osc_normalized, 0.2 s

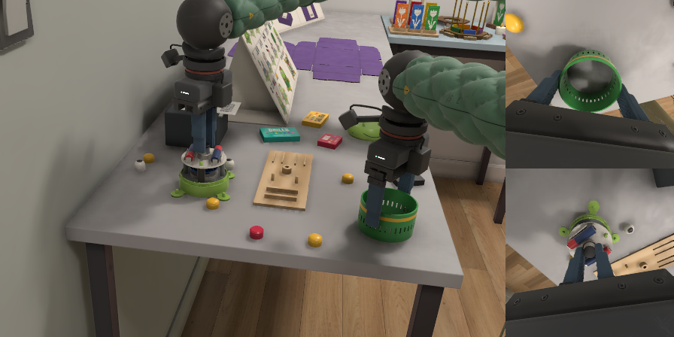R 896 -11 85, 0 0 -100, -51 -86 0, 19. L 597 120 38, 0 0 -100, -69 -72 0, 87. Camera 862 858 474, -6 -89 -45, -100 4 4

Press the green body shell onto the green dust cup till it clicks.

[0.000, -0.002, 0.035, 0.000, 0.000, 0.000, 0.39, 0.001, 0.002, 0.002, 0.000, 0.000, 0.000, -0.54]
